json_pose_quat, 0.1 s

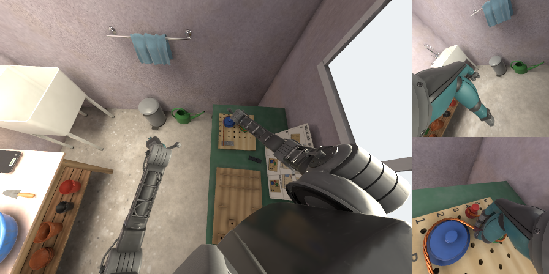R 389 -533 46, 9 13 -99, -18 -97 -15, 6, tips 15 35 124, 24 56 125, 6 57 125, -10 42 56. L 508 -4 281, 0 0 -100, -100 0 0, 96, tips 15 12 123, 21 -106 124, 4 -106 125, -13 -107 122. Base. Camera 201 -37 971, 27 -24 -93, -67 -74 0
{"right": {"position": [0.389, -0.533, 0.046], "rotation": [0.071, -0.992, 0.095, -0.039], "gripper": 0.006, "thumb": [0.015, 0.035, 0.124], "index": [0.024, 0.056, 0.125], "middle": [0.006, 0.057, 0.125], "ring": [-0.010, 0.042, 0.056]}, "left": {"position": [0.508, -0.004, 0.281], "rotation": [0.000, -0.707, 0.707, 0.000], "gripper": 0.096, "thumb": [0.015, 0.012, 0.123], "index": [0.021, -0.106, 0.124], "middle": [0.004, -0.106, 0.125], "ring": [-0.013, -0.107, 0.122]}, "base": [0.000, 0.000, 0.000]}

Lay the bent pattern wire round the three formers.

{"right": {"position": [0.388, -0.534, 0.041], "rotation": [0.073, -0.992, 0.095, -0.035], "gripper": 0.000, "thumb": [0.018, 0.059, 0.114], "index": [0.022, 0.045, 0.120], "middle": [0.005, 0.045, 0.119]}}
